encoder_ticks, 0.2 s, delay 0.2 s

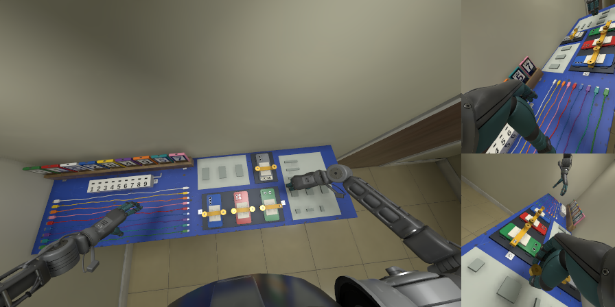R joints -28 59 -6 107 91 -58 -88, 288 -342 84, 2 0 -100, 5 100 0, 20, tips 15 27 125, 23 63 125, 6 62 125, -10 43 55. L joints 40 106 -99 125 -7 2 66, 252 414 155, 0 0 -100, -82 57 0, 96, tips 15 12 123, 21 -106 124, 4 -106 125, -13 -107 122. Torso joints 583. Base. Head -9 69. Camera 215 -8 863, 36 -5 -93, -15 -99 0
1729,2722,1983,3260,3085,1385,1041,20,15,27,125,23,63,125,6,62,125,-10,43,55,2503,3259,916,3465,1964,2068,2798,96,15,12,123,21,-106,124,4,-106,125,-13,-107,122,583,0,0,2048,1950,2830

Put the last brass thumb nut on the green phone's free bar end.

1781,2714,1865,3339,2999,1324,1016,5,16,38,123,23,56,123,6,58,123,-10,43,56,2504,3259,915,3465,1964,2069,2797,96,15,12,123,21,-106,124,4,-106,125,-13,-107,122,583,0,0,2048,1948,2830
